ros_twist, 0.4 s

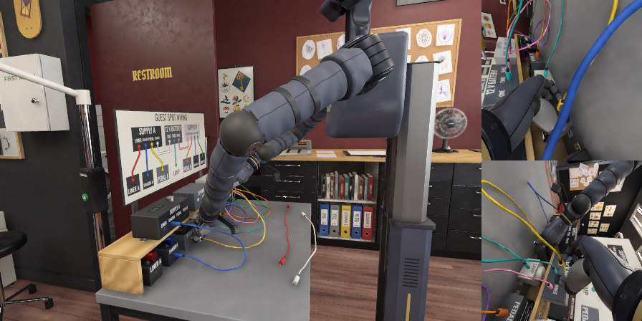R 497 -19 162, 73 5 -68, 1 100 9, 3, tips 17 33 107, 18 57 109, 7 44 65, -10 42 58, -21 41 52. L 565 120 20, 62 7 -78, 2 99 10, 2, tips 19 -34 106, 19 -58 108, 7 -45 63, -10 -43 56, -22 -42 51. Base. Camera 180 901 435, 26 -95 -16, -96 -26 -3

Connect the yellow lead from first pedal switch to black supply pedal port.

right_twist: {linear: {x: 0.000, y: 0.000, z: 0.000}, angular: {x: 0.00, y: 0.00, z: 0.00}}
right_gripper: {position: 0.000}
right_thumb: {thumb_x: 0.000, thumb_y: 0.000, thumb_z: 0.000}
right_index: {index_x: 0.000, index_y: 0.000, index_z: 0.000}
right_middle: {middle_x: 0.000, middle_y: 0.000, middle_z: 0.000}
right_ring: {ring_x: 0.000, ring_y: 0.000, ring_z: 0.000}
right_little: {little_x: 0.000, little_y: 0.000, little_z: 0.000}
left_twist: {linear: {x: 0.002, y: 0.001, z: 0.000}, angular: {x: -0.01, y: -0.04, z: 0.00}}
left_gripper: {position: 0.000}
left_thumb: {thumb_x: 0.000, thumb_y: 0.000, thumb_z: 0.000}
left_index: {index_x: 0.000, index_y: 0.000, index_z: 0.000}
left_middle: {middle_x: 0.000, middle_y: 0.000, middle_z: 0.000}
left_ring: {ring_x: 0.000, ring_y: 0.000, ring_z: 0.000}
left_little: {little_x: 0.000, little_y: 0.000, little_z: 0.000}
cmd_vel: {linear: {x: 0.000, y: 0.000}, angular: {z: 0.000}}
